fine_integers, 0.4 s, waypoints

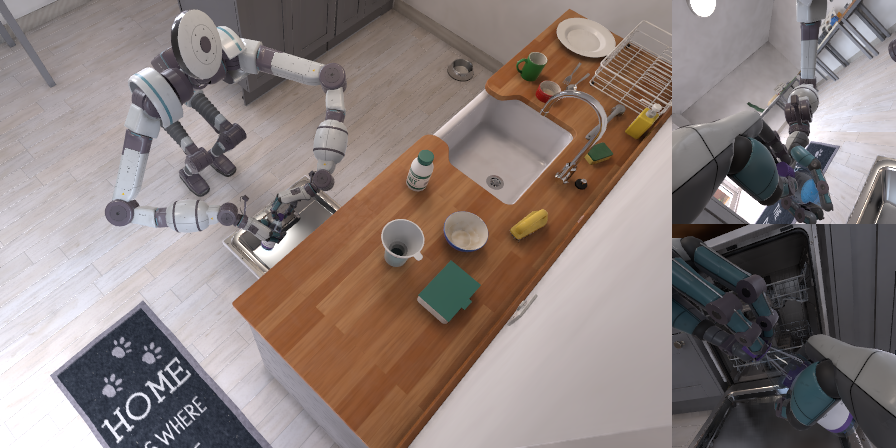R 790 -110 273, 27 70 -66, 96 -24 14, 10, tips 21 42 151, 30 78 152, 7 66 152. L 777 -90 382, 1 -53 -85, 45 76 -47, 21, tips 24 -35 154, 30 -76 155, 5 -77 154. Base. Camera 1587 -725 2147, -30 38 -87, 72 69 5
79046,-10956,27326,-19627,-16315,-10047,1039,2122,4158,15082,3001,7825,15204,658,6647,15199,77678,-8958,38177,6659,28144,-8101,2105,2409,-3478,15369,3019,-7585,15466,547,-7661,15415,0,0,0

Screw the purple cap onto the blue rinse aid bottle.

78220,-10783,27268,-18197,-17109,-8356,0,2364,6115,14529,2957,6895,15065,675,6266,15025,77827,-8920,38070,13830,23982,-6890,614,2304,-5035,14984,2999,-6714,15127,547,-7160,15202,-42,9,1
